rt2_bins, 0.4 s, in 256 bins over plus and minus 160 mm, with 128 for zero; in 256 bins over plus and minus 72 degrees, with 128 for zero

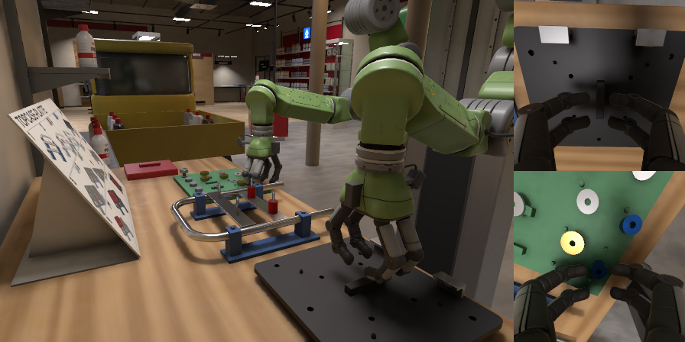R 396 -247 1, 0 0 -100, -88 -47 0, 28, tips 18 -22 131, 18 22 131, -18 22 131, -18 -22 131. L 491 248 41, 0 0 -100, 0 100 0, 24, tips 18 20 131, 18 -20 131, -18 -20 131, -18 20 131. Base. Camera 818 536 302, -44 -85 -28, -89 46 0

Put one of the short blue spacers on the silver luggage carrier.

0 127 129 128 128 128 128 202 128 131 128 128 125 128 128 125 128 128 130 128 128 128 128 128 128 128 207 128 128 128 128 128 128 128 128 128 128 128 128 128 128 128
